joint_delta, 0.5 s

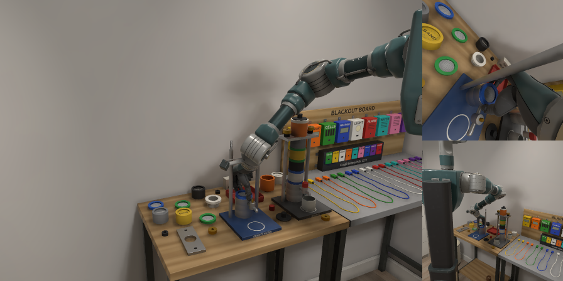R joints 75 26 -120 87 -139 76 -65, 545 -145 96, -11 -15 -98, 83 -56 -1, 51, tips 16 10 125, 24 76 125, 6 76 125, -10 43 56, -22 42 50. Torso joints 857. Base. Camera 93 777 595, 51 -81 -29, -85 -53 -1

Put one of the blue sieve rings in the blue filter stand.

R501501500501500501500502t500499500i500501500m500501500r500500500l500500500 B500500500
